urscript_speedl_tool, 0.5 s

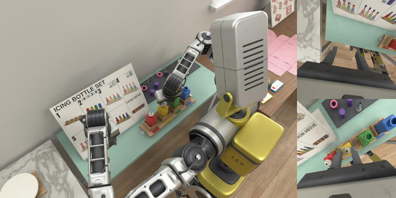R 77 802 608, -11 95 29, 93 0 37, 28. L -161 754 344, -1 100 0, 74 0 67, 57. Base. Camera 947, 0 79 61, 100 0 0

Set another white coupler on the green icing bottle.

speedl(in_tool([0.116, 0.141, 0.033, 0.01, -0.15, 0.00]), a=5) # right
rq_move(189) # right
speedl(in_tool([0.000, 0.000, 0.000, 0.00, 0.00, 0.00]), a=5) # left
rq_move(122) # left
set_base([0.000, 0.000, 0.000])
